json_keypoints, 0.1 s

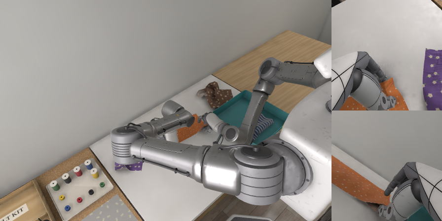R 567 -92 825, 57 -5 -82, 82 -7 57, 12, tips 15 32 133, 16 73 135, 7 47 80, -11 44 71. L 598 159 826, 57 21 -80, 82 -7 57, 15, tips 15 -29 134, 17 -72 135, 7 -47 80, -11 -44 71. Base. Camera -22 549 1783, 58 -41 -70, -62 -79 -5
{"right": {"points": [498.5, -86.1, 924.0, 553.7, -90.5, 816.3, 580.0, -92.9, 834.7], "thumb": [15.5, 31.5, 133.4], "index": [16.1, 72.7, 135.5], "middle": [7.1, 47.0, 79.7], "ring": [-10.8, 43.6, 71.1]}, "left": {"points": [529.9, 133.7, 921.3, 612.1, 157.4, 835.4, 583.5, 159.7, 815.7], "thumb": [14.9, -28.6, 134.1], "index": [16.6, -72.1, 135.1], "middle": [6.9, -47.0, 80.0], "ring": [-10.6, -43.7, 70.8]}, "base": [0.0, 0.0, 0.000]}

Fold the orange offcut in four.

{"right": {"points": [498.4, -86.1, 924.1, 552.2, -90.3, 815.5, 581.3, -93.0, 835.8], "thumb": [14.5, 27.7, 134.4], "index": [15.9, 72.6, 135.2], "middle": [7.0, 47.1, 80.0], "ring": [-10.8, 43.6, 70.7]}, "left": {"points": [529.9, 133.7, 922.4, 611.8, 157.4, 836.2, 583.8, 159.7, 817.0], "thumb": [15.2, -28.4, 134.2], "index": [16.3, -71.5, 135.1], "middle": [6.9, -47.2, 80.7], "ring": [-10.6, -43.3, 70.6]}, "base": [0.2, 0.0, 0.000]}
